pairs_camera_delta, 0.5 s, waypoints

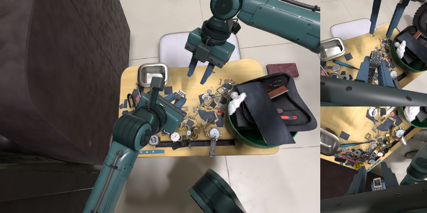R 109 -90 558, -16 63 76, 79 54 -29, 34. L 52 -21 545, 51 -34 79, 79 54 -29, 19. Camera 729, -10 -34 -94

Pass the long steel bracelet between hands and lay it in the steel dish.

R: position x=+7 y=-36 z=-11 rotation rx=+4.0 ry=-3.0 rz=-2.6 | L: position x=+0 y=+0 z=-1 grip=-19
